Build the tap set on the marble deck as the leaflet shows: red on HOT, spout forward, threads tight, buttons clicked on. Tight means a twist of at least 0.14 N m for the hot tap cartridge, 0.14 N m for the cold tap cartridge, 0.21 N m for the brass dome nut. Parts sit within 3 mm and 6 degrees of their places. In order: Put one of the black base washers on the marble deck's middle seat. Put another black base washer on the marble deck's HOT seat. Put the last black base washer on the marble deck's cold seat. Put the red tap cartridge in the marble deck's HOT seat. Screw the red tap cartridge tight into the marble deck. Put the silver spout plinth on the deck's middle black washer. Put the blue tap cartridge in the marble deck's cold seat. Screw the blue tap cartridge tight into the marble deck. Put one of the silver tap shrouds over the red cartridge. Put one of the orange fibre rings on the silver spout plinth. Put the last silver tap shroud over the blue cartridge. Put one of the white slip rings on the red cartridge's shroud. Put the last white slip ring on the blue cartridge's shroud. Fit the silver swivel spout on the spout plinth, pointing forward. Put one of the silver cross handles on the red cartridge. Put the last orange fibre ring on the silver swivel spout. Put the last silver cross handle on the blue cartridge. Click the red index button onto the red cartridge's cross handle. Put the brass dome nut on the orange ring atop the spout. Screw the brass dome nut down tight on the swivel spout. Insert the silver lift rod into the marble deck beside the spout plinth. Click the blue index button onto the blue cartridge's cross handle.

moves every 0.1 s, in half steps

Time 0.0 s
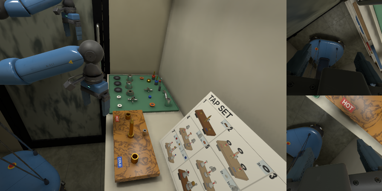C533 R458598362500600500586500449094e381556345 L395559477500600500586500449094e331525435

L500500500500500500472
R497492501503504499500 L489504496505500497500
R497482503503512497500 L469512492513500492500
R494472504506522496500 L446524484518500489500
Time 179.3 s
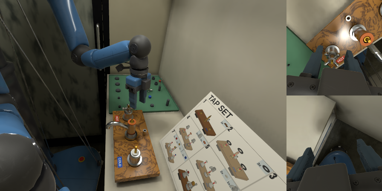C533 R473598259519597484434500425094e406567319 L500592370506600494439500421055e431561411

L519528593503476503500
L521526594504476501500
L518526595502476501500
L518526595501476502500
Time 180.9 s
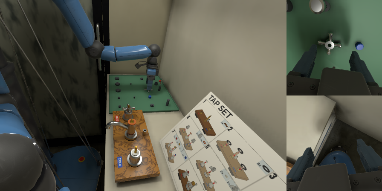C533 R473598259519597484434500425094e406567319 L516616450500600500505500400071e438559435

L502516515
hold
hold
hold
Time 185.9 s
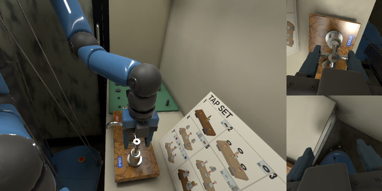C533 R473598259519597484434500425094e406567319 L501596321500600501402500480057e446540380

hold
hold
L500508500500502500500
L502518501500504500500
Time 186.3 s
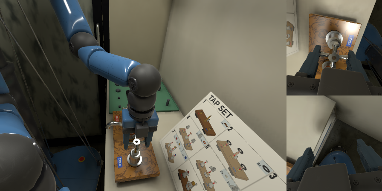C533 R473598259519597484434500425094e406567319 L501597321500600500402500481057e446540380

L502520501
L500520500
L498528499
L500532500500500500513
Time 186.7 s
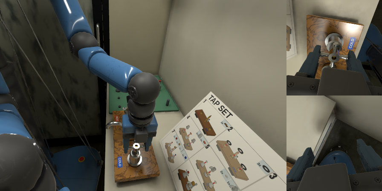C533 R473598259519597484434500425094e406567319 L501602321500600500402500482057e446540380

L500518500
L500504500
hold
hold
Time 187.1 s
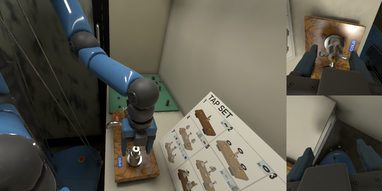C533 R473598259519597484434500425094e406567319 L501605321500600500402500482070e446540380

hold
hold
hold
L499476502
L499450504
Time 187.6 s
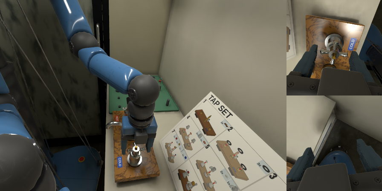C533 R473598259519597484434500425094e406567319 L501601322500600500402500482070e446540380

L500432513498498499500
L500426529498492499500
L502444559496486499500
L503472584494480500463
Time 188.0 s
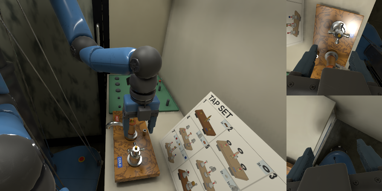C533 R473598259519597484434501425094e406567319 L501588331502600497403501474070e444545385

L503498597492476500500
L504512601492474498500
L503518603492474498500
L504518601493474496500
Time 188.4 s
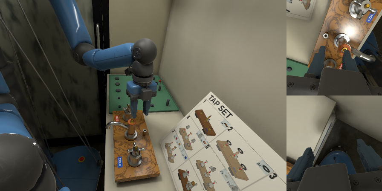C533 R473598259519597484434500425094e406567319 L502590353505599490410500456033e438556401

L504518601493474496500
L506518602493474496500
L506518602493474496500
L506518602493474494500
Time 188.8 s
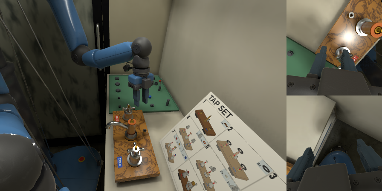C533 R473598259519597484434501425094e406567319 L503594376511598486421500439033e430562414

L504518601493476494500
L504518601493476494500
L506518602496474493500
L508516602496474493500
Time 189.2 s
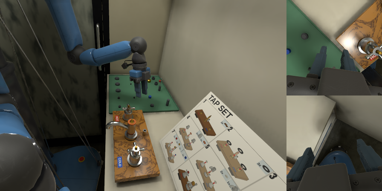C533 R473598259519597484434500425094e406567319 L504598396517597484432500426033e420566423

L510516601494474492500
L514518602496474493500
L520518602496474493500
L525516601496474493500
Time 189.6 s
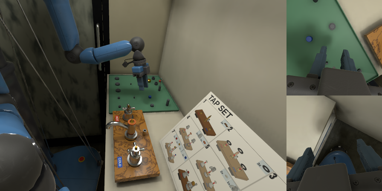C533 R473598259519597484434501425094e406567319 L507602419526595484448499414033e415567428

L529516600496474491500
L534516599498474491500
L538516597498474491500
L545516596498474491500
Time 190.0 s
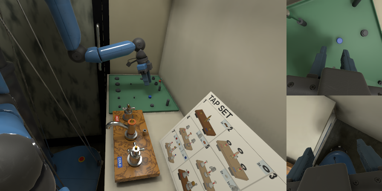C533 R473598259519597484434500425094e406567319 L516606444536592487469499405033e417566431

L547516595498474491500
L550516594499474489500
L552516592501474490500
L554514593500476492500
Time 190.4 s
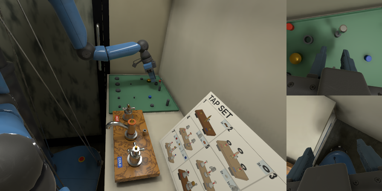C533 R473598259519597484434500425094e406567319 L527610465544589494488500401033e425564437

L554514593500476492500
L554514593501474490500
L552514592501474490500
L548514587503476490500
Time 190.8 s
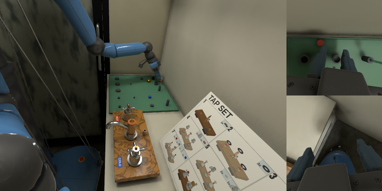C533 R473598259519597484434500425094e406567319 L538613485551586503507499400033e436559445

L536518563502482494500
L522520538501490496500
L512512516
L503504503
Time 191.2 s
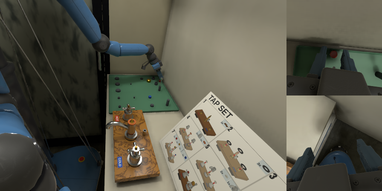C533 R473598259519597484434500425094e406567319 L542617493553585507513500401033e442555450

hold
hold
hold
hold
L502500499
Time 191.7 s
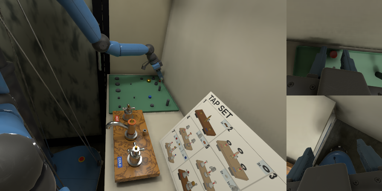C533 R473598259519597484434500425094e406567319 L542617493553585507513500401033e442555450

hold
hold
hold
L501514498
L501530498
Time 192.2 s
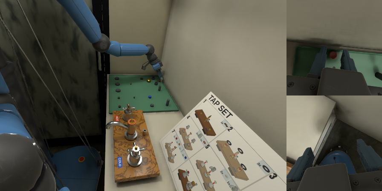C533 R473598259519597484434500425094e406567319 L542618493553585507513500401033e443555450

L500534500500502500500
L500528500500502500475
L500516500500498500500
hold
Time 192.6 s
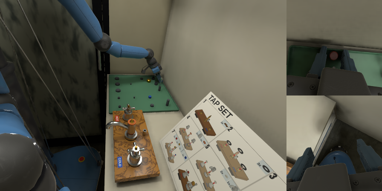C533 R473598259519597484434500425094e406567319 L543624493553585506513500401033e444554451

hold
hold
hold
hold
L500498500
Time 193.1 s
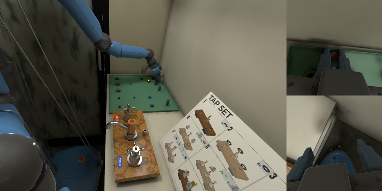C533 R473598259519597484434500425094e406567319 L543624492553585507513500401017e444554451

L500492500
L497474497
L493454488
L484448462500504500500
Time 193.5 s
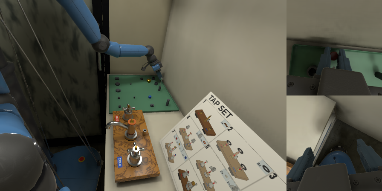C533 R473598259519597484434500425094e406567319 L542619491553585507513500401017e442555449

L473452436500508500500
L464466417500512500500
L460478407500512500500
L459484405500512500500
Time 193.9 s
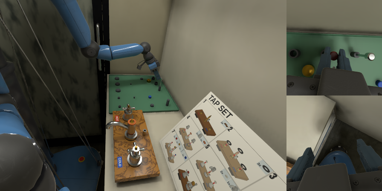C533 R473598259519597484434500425094e406567319 L535610474553585504506501400017e430562440

L459484405498514499500
L460484403498514499500
L460484403500512500500
L459484405500512500500
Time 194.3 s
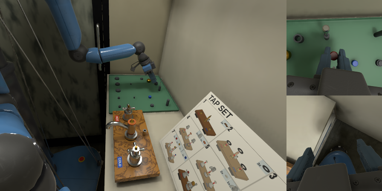C533 R473598259519597484434500425094e406567319 L525606451553585498496501400017e418566432

L459484405498514499500
L459484405498514501500
L459484405499512502500
L459484405500512500500
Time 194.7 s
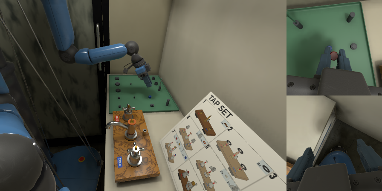C533 R473598259519597484434500425094e406567319 L515602429552585493486501401017e407567428

L459484405498514499500
L459484405498514499500
L460484403500514500500
L460484403500512500500
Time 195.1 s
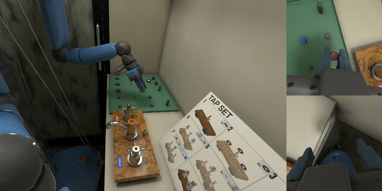C533 R473598259519597484434500425094e406567319 L507599411552585489478501403017e399567428

L459484405498512501500
L459482405498514501500
L459482405500514500500
L460484407500512500500
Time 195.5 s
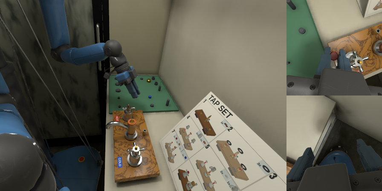C533 R473598259519597484434500425094e406567319 L497595387551585484468501405017e397567429

L463486412498512501500
L472496433498510501500
L481506457500506500500
L492508477
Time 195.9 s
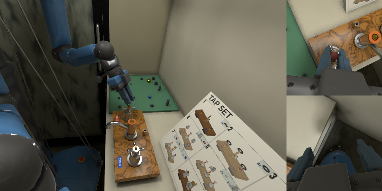C533 R473598259519597484434500425094e406567319 L491594374550585480462501407017e399567429

hold
hold
hold
hold
L500508500
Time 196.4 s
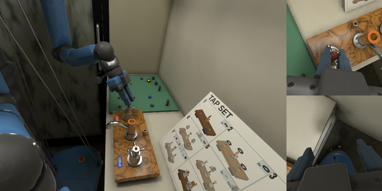C533 R473598259519597484434500425094e406567319 L491595374550585480462500407017e399567429

L499518502
L499520502
L498520499
L500518500
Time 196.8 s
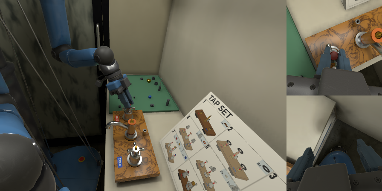C533 R473598259519597484434500425094e406567319 L491599374550584480462500407017e398567430

L500516500
L499518502
L499516502
L499510502
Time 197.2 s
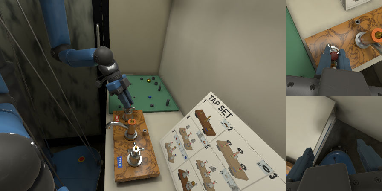C533 R473597259519597484434501425094e406567319 L491599374551584480462500407017e398567430

L499504502
L499500502
L499496502
hold
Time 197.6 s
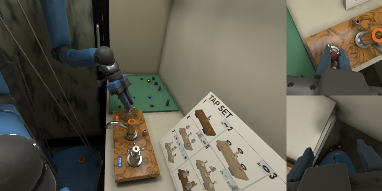C533 R473598259519597484434500425094e406568319 L491599374549585480462500407017e398567430

L500496500500500500500
hold
hold
L500500500
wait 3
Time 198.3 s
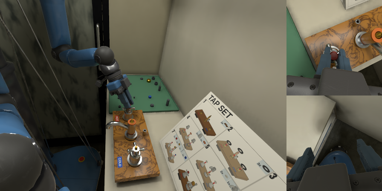C533 R473598259519597484434500425094e406567319 L491599374549585480462500408017e398567430

L500500500500500500513
hold
hold
hold
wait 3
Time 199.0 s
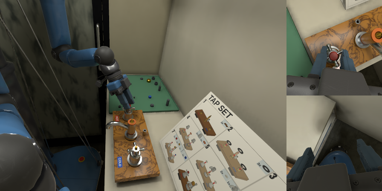C533 R473598259519597484434500425094e406567319 L491599374549585480462500408030e398567430

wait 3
L498498501
hold
hold
L499474502
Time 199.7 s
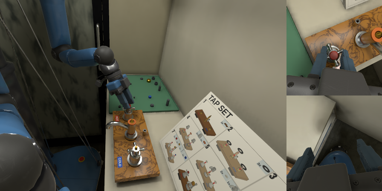C533 R473598259519597484434500425094e406567319 L491599374549585480462500408030e398567430

L502452509
L512464539501494504500
L520490575504486509515
L524508595505482512500
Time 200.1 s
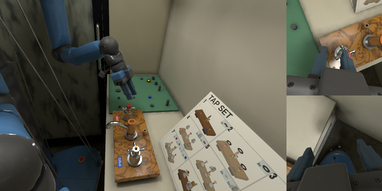C533 R473598259519597484434500425094e406567319 L493592383547587483467500406030e399567429

L525518601503482511500
L527522602503482511500
L527522602505482512500
L525522601505480512500
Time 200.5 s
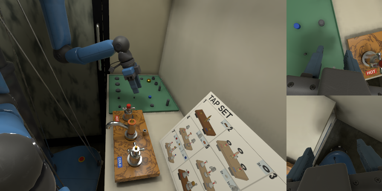C533 R473598259519597484434500425094e406567319 L500597408540591492481499402045e401567428

L525522601503480511500
L527522602503482511500
L524524603502482513500
L525522601502480513500
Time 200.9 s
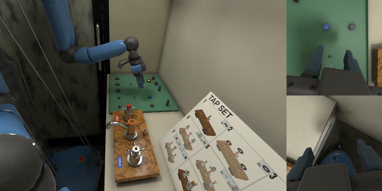C533 R473598259519597484434500425094e406567319 L505602430532595498496499400045e408567428

L527522602503480511500
L527522602501482511500
L525522601500482513500
L525522599500482513500
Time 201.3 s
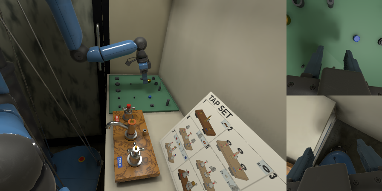C533 R473598259519597484434500425094e406567319 L510607450524597501508499400045e420566432

L525522599500482513500
L525520599499482512500
L525520599499480512500
L524520597499480510500
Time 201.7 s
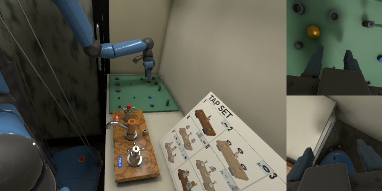C533 R473598259519597484434500425094e406567319 L516612475513599502524499403045e434561441

L524520590499484510500
L518522568500488508500
L510522543501492504500
L503516518
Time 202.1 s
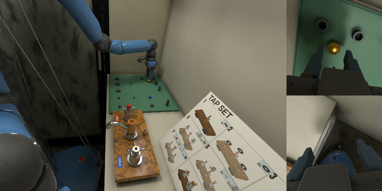C533 R473598259519597484434500425094e406567319 L520617488508600502531500405045e444554449

hold
hold
L500498500500500500500
hold
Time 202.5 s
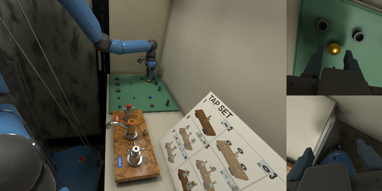C533 R473598259519597484434500425094e406567319 L520617488508600503532500405045e444554450

hold
L500518500
L501534498500502500500
L501536498
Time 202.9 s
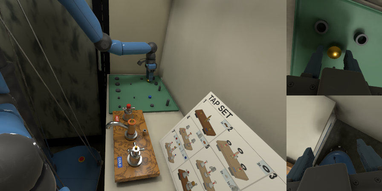C533 R473598259519597484434500425094e406567319 L520622488507600502531500405045e445553450

L500530500500500500477
L500518500
L500506500501498498500
hold
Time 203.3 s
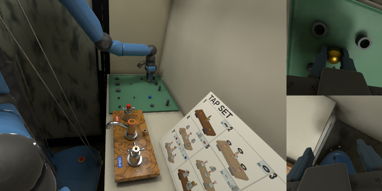C533 R473598259519597484434500425094e406567319 L520626488508600503532500405031e446553450

hold
hold
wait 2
L498494499
L497472495
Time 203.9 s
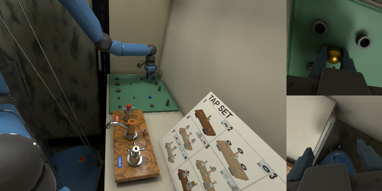C533 R473598259519597484434500425094e406567319 L520625488508600503532500405031e445553450

L500450487500502500500
L493444458500508500500
L487450430499514502500
L485464410499516502500
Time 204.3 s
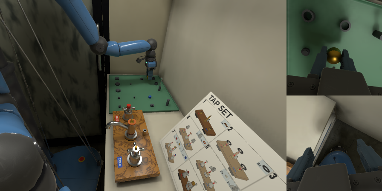C533 R473598259519597484434500425094e406567319 L518613477508600502525500403031e441557445

L484476399500518500500
L482480397500518500500
L482480397498518501500
L482482397498520501500
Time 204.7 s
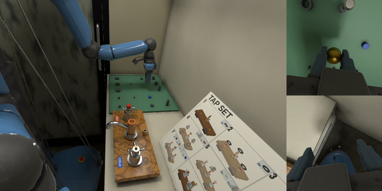C533 R473598259519597484434500425094e406567319 L514609454508600501511500401031e433562436

L482482397500520500500
L483482395500518500500
L483480395498518499500
L483480395498518499500
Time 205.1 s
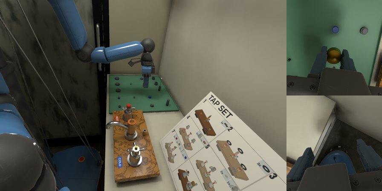C533 R473598259519597484434500425094e406567319 L511605434509600501499501400031e428564429

L482482397499518502500
L482480397499520502500
L482480397498520499500
L482480397498518499500
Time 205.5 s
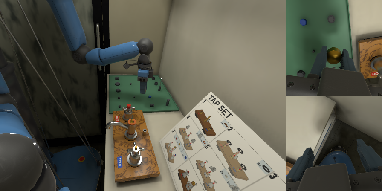C533 R473598259519597484434500425094e406567319 L507601411508600499484501401031e426564424

L482480397498518501500
L485480396500520500500
L485480396500520500500
L482480397498518501500
